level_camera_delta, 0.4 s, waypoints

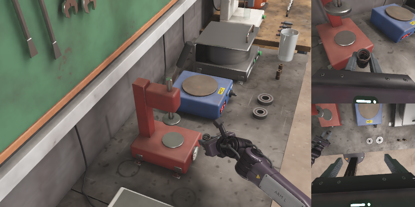R 308 431 1101, 0 100 0, 44 0 90, 110. L 120 871 861, -40 54 74, 88 0 47, 30. Camera 1000, -5 62 78, 100 8 0

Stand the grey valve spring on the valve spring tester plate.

R500500500 L403504519500494499470
